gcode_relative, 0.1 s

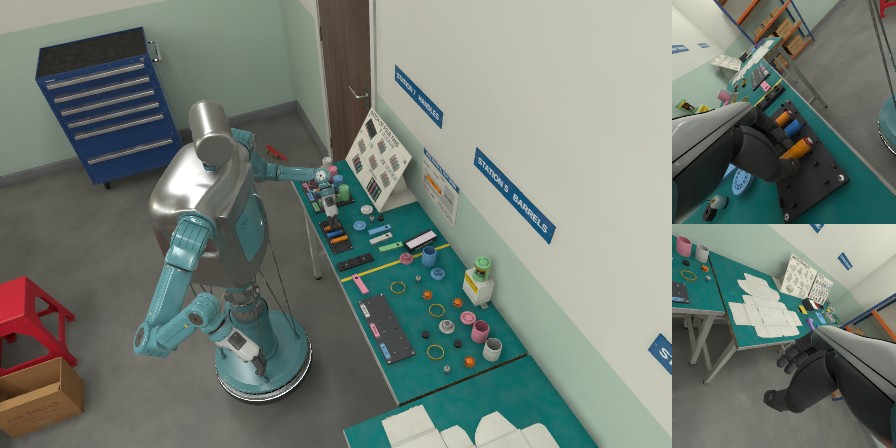R 287 -521 330, 1 0 -100, 91 -42 1, 38, tips 15 20 125, 21 73 125, 4 73 125. L 336 311 24, 5 -8 -100, -50 86 -9, 14, tips 15 -32 124, 21 -61 125, 4 -61 125. Base. Camera 712 -1126 1536, -17 68 -71, 98 17 -7

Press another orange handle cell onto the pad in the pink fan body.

T2 G91 G1 X0.1 Y0.0 Z6.0 A0.0 B0.0 C0.0 S0.1
